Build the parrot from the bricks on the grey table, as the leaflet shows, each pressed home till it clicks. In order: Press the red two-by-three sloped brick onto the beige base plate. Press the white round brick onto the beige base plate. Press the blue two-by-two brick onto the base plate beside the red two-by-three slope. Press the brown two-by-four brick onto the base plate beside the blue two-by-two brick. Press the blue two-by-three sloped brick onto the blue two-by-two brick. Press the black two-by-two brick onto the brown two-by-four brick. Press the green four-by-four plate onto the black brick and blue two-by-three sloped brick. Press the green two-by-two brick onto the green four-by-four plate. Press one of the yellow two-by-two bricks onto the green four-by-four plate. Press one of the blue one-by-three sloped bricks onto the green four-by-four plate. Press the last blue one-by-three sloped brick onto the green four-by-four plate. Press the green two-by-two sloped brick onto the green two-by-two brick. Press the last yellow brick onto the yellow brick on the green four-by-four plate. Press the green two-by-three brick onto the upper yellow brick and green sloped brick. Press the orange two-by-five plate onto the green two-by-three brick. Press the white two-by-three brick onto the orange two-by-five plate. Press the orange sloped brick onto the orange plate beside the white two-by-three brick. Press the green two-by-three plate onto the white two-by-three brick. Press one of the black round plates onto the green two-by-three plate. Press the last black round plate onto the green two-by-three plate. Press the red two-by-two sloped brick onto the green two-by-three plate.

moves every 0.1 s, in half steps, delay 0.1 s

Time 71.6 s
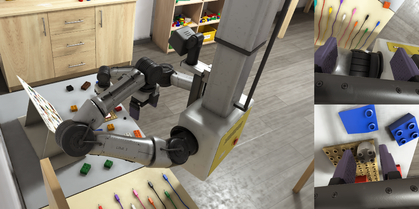C540 R462788588500600500586500550042e543728581 L514693462500600500562501578094e462677407

R531472546500588500500
R538484554500598500500
R538504554500596500500
R532518543500586500500
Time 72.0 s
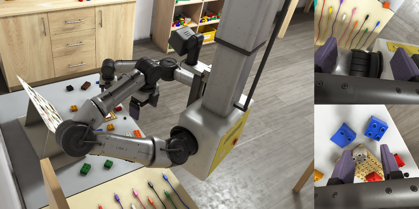C540 R468783598500600500599500488046e550726590 L514693462500600500562500578094e462677407

R521526526500566500500e515508516
R509524512500544500500
R501514504500524500500
hold
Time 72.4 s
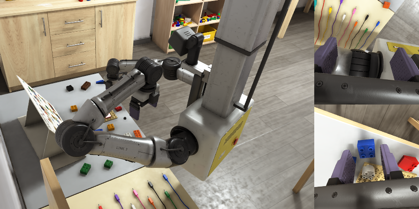C540 R472788603500600500585500448046e552728592 L514693462500600500562501578094e462677407

hold
R500510500
R500522500500500500500
R500530500
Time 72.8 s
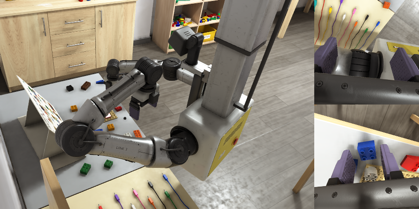C540 R472789603500600500584500446046e552730591 L514693462500600500562500578094e462677407

R499526498500500500460
R499518498500500500460
R500510500500500500460
R501506502500500500460
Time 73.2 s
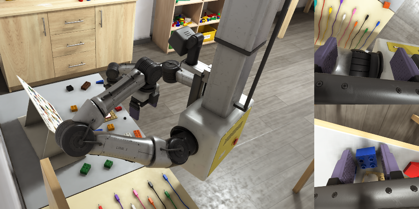C540 R472794603500600500584500446039e551732590 L514693462500600500562501578094e462677407

R500502500500500500466
hold
hold
hold
R500474500
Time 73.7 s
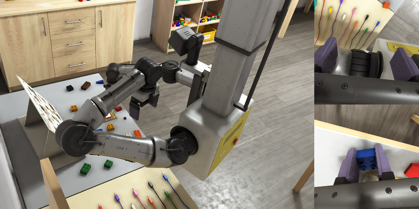C540 R472794603500600500584500446031e551732590 L514693462500600500562501578094e462677407

R506448500
R535444506501498502500
R572462513500496500500e575468570
R605476517499494498500e604472579
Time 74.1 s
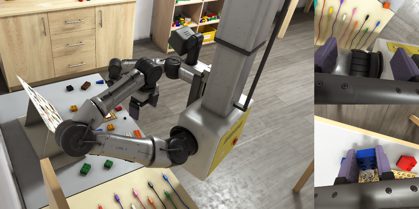C540 R479785604499600501585501447031e560726599 L514693462500600500562501578094e462677407

R622482516497494499500e618476576
R626486515498494501500
R626488515500494500500
R628494514499494498500
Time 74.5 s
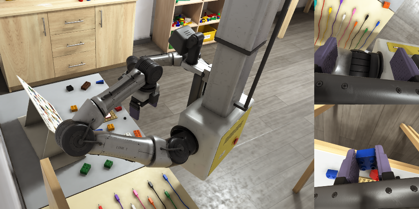C540 R505781607499600501587501451031e586722613 L514693462500600500562500578094e462677407

R629494516499494498500
R629494516499494498500
R629494516497494499500
R629496516497494499500e627488506
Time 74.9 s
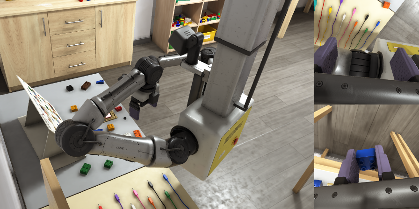C540 R532780610499600500589501455031e612721619 L514693462500600500562500578094e462677407

R629498516499494498500
R629496516499494498500
R629496518500494500500
R627498517500492500500
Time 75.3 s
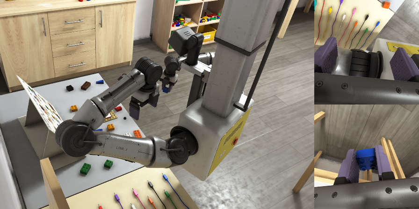C540 R559779614499600500591501459031e640719616 L514693462500600500562500578094e462677407

R627500517499492498500
R626500515499494498500
R626500515500494500500
R626502515500494500500
